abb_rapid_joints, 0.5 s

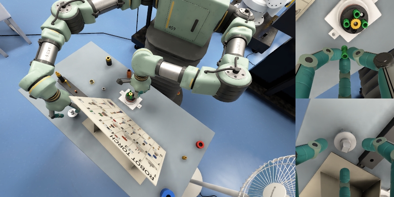R joints 87 35 -95 56 -119 99 4, 630 -334 89, 0 0 -100, -97 23 0, 59, tips 0 -38 147, 33 19 146, -33 19 146. L joints 97 3 -103 100 -112 92 -49, 412 -68 123, 0 0 -100, -46 -89 0, 6, tips 0 13 147, 9 -8 146, -7 -4 144. Torso joints 320. Base. Camera 719 31 744, -43 -7 -90, -39 91 12
T_ROB_R: MoveAbsJ [86.9,35.2,-95.3,56.1,-118.7,98.9,4.2], vmax, fine, tool0;
T_ROB_R: g_MoveTo 59.4;
T_ROB_R: Set_thumb [0.0,-37.6,146.6];
T_ROB_R: Set_index [32.7,18.9,146.4];
T_ROB_R: Set_middle [-32.8,18.9,146.5];
T_ROB_L: MoveAbsJ [97.1,3.0,-102.6,100.1,-112.5,91.6,-48.9], vmax, fine, tool0;
T_ROB_L: g_MoveTo 5.7;
T_ROB_L: Set_thumb [0.0,12.7,146.6];
T_ROB_L: Set_index [9.1,-7.7,146.4];
T_ROB_L: Set_middle [-7.0,-4.0,144.4];
Set_torso [319.6];
Set_base [0.0,0.0,0.0];

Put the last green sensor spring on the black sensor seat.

T_ROB_R: g_MoveTo 59.2;
T_ROB_R: Set_thumb [0.0,-37.7,146.5];
T_ROB_R: Set_index [32.7,19.0,146.3];
T_ROB_R: Set_middle [-32.3,18.3,146.3];
T_ROB_L: MoveAbsJ [95.4,-1.1,-103.3,96.9,-113.2,90.4,-49.6], vmax, fine, tool0;
T_ROB_L: g_MoveTo 0.0;
T_ROB_L: Set_thumb [0.0,7.9,144.8];
T_ROB_L: Set_index [6.1,-1.9,144.1];
T_ROB_L: Set_middle [-6.5,-3.8,144.3];
Set_base [-0.1,0.3,0.0];
